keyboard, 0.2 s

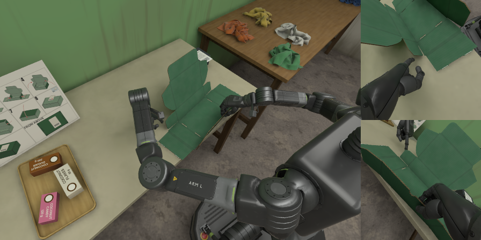R 308 809 672, -10 99 4, -91 -11 40, 0, tips 16 42 124, 21 55 126, 2 51 124, -13 47 121, -27 50 109. L -76 809 543, -25 91 -34, -54 -42 -73, 0, tips 38 -83 86, 27 -143 97, 5 -41 64, -10 -38 58, -21 -38 55. Base. Camera 1644, 8 79 61, 100 -10 0

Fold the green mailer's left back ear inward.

L> d19 f9 w13 k2 e2 j1
